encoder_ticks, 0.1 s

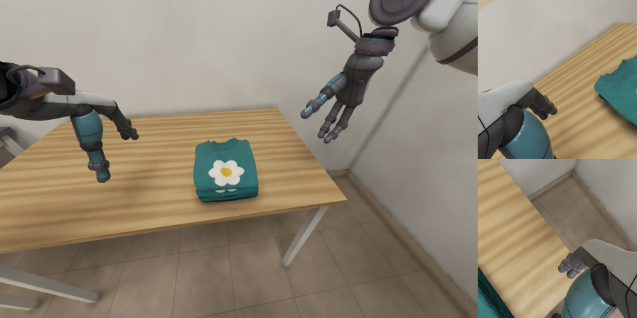R joints 153 70 -100 117 110 -98 121, 596 -287 1030, -20 63 -75, 22 -72 -66, 119, tips 22 -14 152, 30 130 153, 6 130 154. L joints 150 68 -95 138 74 -80 68, 588 209 1015, 2 0 -100, -100 7 -2, 119, tips 21 13 152, 30 -127 154, 5 -130 154. Torso joints 294. Base. Head -10 42. Camera 256 -15 1250, 73 -13 -67, -17 -98 0
3788,2839,913,3377,3296,935,3425,119,22,-14,152,30,130,153,6,130,154,3753,2819,968,3618,2890,1138,2826,119,21,13,152,30,-127,154,5,-130,154,294,0,0,2048,1934,2526

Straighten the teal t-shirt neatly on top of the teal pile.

done
